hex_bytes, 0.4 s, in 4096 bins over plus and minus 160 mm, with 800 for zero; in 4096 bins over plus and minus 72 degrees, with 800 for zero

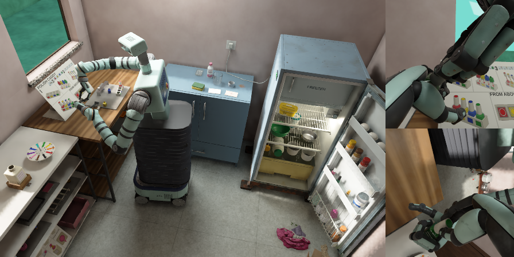R -704 1139 1524, -53 69 -50, 85 46 -26, 9, tips 12 30 103, 22 51 105, 6 52 105. L -743 1192 1548, -35 45 83, 86 51 8, 2, tips 12 -15 104, 17 -30 60, 5 -29 58. Base. Camera 2125, 2 67 74, 100 -3 0

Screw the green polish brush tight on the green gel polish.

8047FD7FC7FD80CB40FFF800800800800800800800800800800800800800800800F34800800800800800800800800800800800800
